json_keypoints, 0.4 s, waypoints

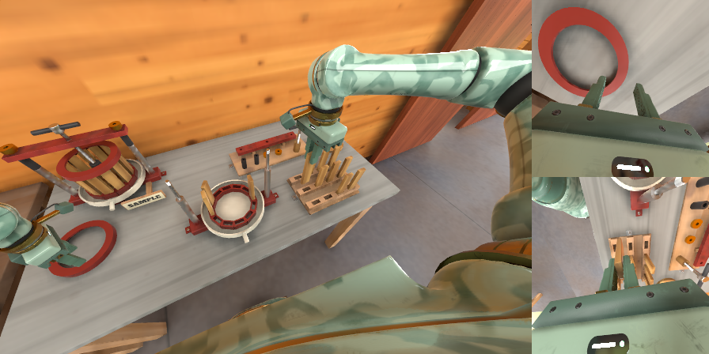R 416 -252 1046, 0 0 -100, 98 22 0, 11. L 436 441 862, -1 1 -100, -81 -58 0, 50. Base. Camera 130 -24 1389, 59 -20 -78, -32 -95 0
{"right": {"points": [416.1, -251.7, 1166.3, 400.9, -255.7, 1046.3, 431.4, -248.8, 1046.3]}, "left": {"points": [437.2, 439.9, 981.7, 407.7, 420.5, 861.8, 464.7, 461.2, 861.7]}, "base": [0.0, 0.0, 0.000]}

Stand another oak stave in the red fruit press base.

{"right": {"points": [444.1, -121.6, 1214.1, 434.6, -125.2, 1094.1, 453.5, -117.6, 1094.1]}, "left": {"points": [437.2, 440.1, 981.6, 407.7, 420.7, 861.7, 464.7, 461.3, 861.6]}}
